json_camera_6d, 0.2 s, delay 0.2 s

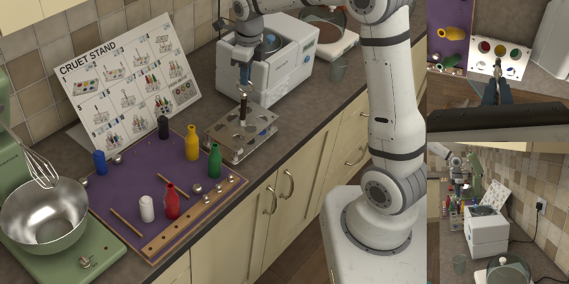R 88 -173 1282, 0 72 69, 42 -63 65, 7. Base. Camera 1011, 1 -71 -70
{"arm": {"position": [0.088, -0.173, 1.282], "rotation": [-0.909, -0.290, 0.299, 0.416, -0.631, 0.654], "gripper": 0.007}, "base": [0.000, 0.000, 0.000]}

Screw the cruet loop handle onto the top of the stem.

{"arm": {"position": [0.092, -0.172, 1.283], "rotation": [-0.909, -0.288, 0.302, 0.417, -0.632, 0.653], "gripper": 0.000}, "base": [0.000, 0.000, 0.000]}
